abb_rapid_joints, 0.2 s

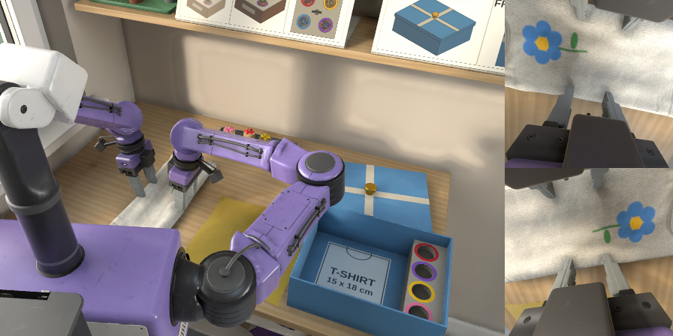R joints 100 39 80 106 -55 -91 21, 481 -86 25, 4 13 -99, 95 -31 0, 48. L joints 139 -11 21 87 19 -59 -71, 518 28 26, -4 -13 -99, -95 30 0, 49. Torso joints 566. Base. Camera -364 -311 841, 77 4 -64, 7 -100 1
T_ROB_R: MoveAbsJ [100.4,39.1,79.9,106.1,-55.2,-91.3,20.8], vmax, fine, tool0;
T_ROB_R: g_MoveTo 48.3;
T_ROB_L: MoveAbsJ [139.0,-11.0,20.9,86.7,18.7,-59.4,-70.7], vmax, fine, tool0;
T_ROB_L: g_MoveTo 48.7;
Set_torso [566.3];
Set_base [0.0,0.0,0.0];

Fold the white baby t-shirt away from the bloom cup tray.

T_ROB_R: MoveAbsJ [99.7,39.0,79.5,106.1,-56.4,-90.4,20.5], vmax, fine, tool0;
T_ROB_L: MoveAbsJ [138.1,-11.2,20.7,86.7,18.3,-58.3,-71.1], vmax, fine, tool0;
